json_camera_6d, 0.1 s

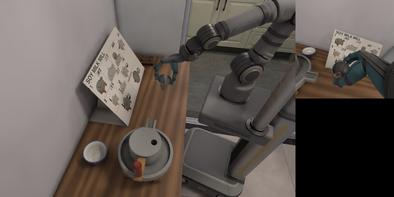R 64 -75 742, -21 88 43, -87 -37 33, 48, tips 13 7 105, 20 68 105, 5 68 105. Base. Camera 761, -1 -66 -75
{"arm": {"position": [0.064, -0.075, 0.742], "rotation": [-0.449, 0.306, -0.840, -0.869, -0.370, 0.329], "gripper": 0.048, "thumb": [0.013, 0.007, 0.105], "index": [0.020, 0.068, 0.105], "middle": [0.005, 0.068, 0.105]}, "base": [0.000, 0.000, 0.000]}

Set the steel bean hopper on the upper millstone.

{"arm": {"position": [0.066, -0.019, 0.689], "rotation": [-0.366, 0.333, -0.869, -0.916, -0.295, 0.273], "gripper": 0.034, "thumb": [0.013, 0.013, 0.105], "index": [0.020, 0.065, 0.105], "middle": [0.005, 0.065, 0.105]}, "base": [0.000, 0.000, 0.000]}
